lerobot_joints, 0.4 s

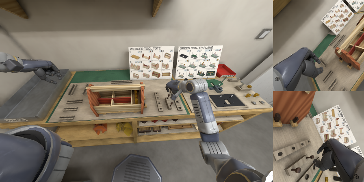R joints 32 39 -43 97 32 -80 -23, 566 -163 120, 21 -15 -97, 76 65 6, 12, tips 15 28 124, 15 66 125, 6 43 74, -10 40 66, -22 39 60. L joints 97 80 -51 99 92 -88 -9, 391 462 314, 9 -1 -100, -99 14 -9, 5, tips 15 -32 124, 16 -62 126, 6 -43 74, -10 -41 66, -21 -39 60. Torso joints 623. Base. Head 9 49. Camera 110 13 622, 65 10 -75, 15 -99 0
{"right_j1.pos": 32.1, "right_j2.pos": 38.5, "right_j3.pos": -42.7, "right_j4.pos": 96.6, "right_j5.pos": 31.5, "right_j6.pos": -80.0, "right_j7.pos": -23.3, "right_grip.pos": 13, "right_thumb_x.pos": 15.2, "right_thumb_y.pos": 27.5, "right_thumb_z.pos": 123.8, "right_index_x.pos": 15.4, "right_index_y.pos": 65.8, "right_index_z.pos": 124.9, "right_middle_x.pos": 6.4, "right_middle_y.pos": 43.4, "right_middle_z.pos": 73.6, "right_ring_x.pos": -9.9, "right_ring_y.pos": 40.1, "right_ring_z.pos": 66.1, "right_little_x.pos": -21.6, "right_little_y.pos": 39.2, "right_little_z.pos": 59.7, "left_j1.pos": 96.8, "left_j2.pos": 79.9, "left_j3.pos": -51.3, "left_j4.pos": 98.8, "left_j5.pos": 91.8, "left_j6.pos": -87.9, "left_j7.pos": -8.9, "left_grip.pos": 5, "left_thumb_x.pos": 15.3, "left_thumb_y.pos": -32.4, "left_thumb_z.pos": 124.3, "left_index_x.pos": 15.5, "left_index_y.pos": -61.7, "left_index_z.pos": 125.7, "left_middle_x.pos": 6.3, "left_middle_y.pos": -43.5, "left_middle_z.pos": 74.2, "left_ring_x.pos": -10.0, "left_ring_y.pos": -40.6, "left_ring_z.pos": 65.8, "left_little_x.pos": -21.3, "left_little_y.pos": -38.9, "left_little_z.pos": 59.5, "t1.pos": 623.4, "forward.pos": 0.0, "left.pos": 0.0, "turn_left.pos": 0.0, "pan.pos": 8.7, "tilt.pos": 48.7}

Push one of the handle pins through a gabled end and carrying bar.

{"right_j1.pos": 32.2, "right_j2.pos": 37.8, "right_j3.pos": -42.9, "right_j4.pos": 96.4, "right_j5.pos": 31.0, "right_j6.pos": -79.3, "right_j7.pos": -23.7, "right_grip.pos": 16, "right_thumb_x.pos": 15.1, "right_thumb_y.pos": 25.3, "right_thumb_z.pos": 124.0, "right_index_x.pos": 15.4, "right_index_y.pos": 68.7, "right_index_z.pos": 125.0, "right_middle_x.pos": 6.0, "right_middle_y.pos": 43.7, "right_middle_z.pos": 74.0, "right_ring_x.pos": -9.3, "right_ring_y.pos": 40.1, "right_ring_z.pos": 66.2, "right_little_x.pos": -21.0, "right_little_y.pos": 39.5, "right_little_z.pos": 59.1, "left_j1.pos": 96.8, "left_j2.pos": 79.9, "left_j3.pos": -51.3, "left_j4.pos": 98.8, "left_j5.pos": 91.8, "left_j6.pos": -87.9, "left_j7.pos": -8.9, "left_grip.pos": 6, "left_thumb_x.pos": 14.7, "left_thumb_y.pos": -32.1, "left_thumb_z.pos": 124.4, "left_index_x.pos": 15.4, "left_index_y.pos": -61.2, "left_index_z.pos": 125.5, "left_middle_x.pos": 6.3, "left_middle_y.pos": -43.8, "left_middle_z.pos": 74.0, "left_ring_x.pos": -9.9, "left_ring_y.pos": -40.4, "left_ring_z.pos": 65.1, "left_little_x.pos": -21.4, "left_little_y.pos": -39.3, "left_little_z.pos": 59.1, "t1.pos": 623.2, "forward.pos": -0.1, "left.pos": 0.0, "turn_left.pos": 0.0, "pan.pos": 8.7, "tilt.pos": 48.7}
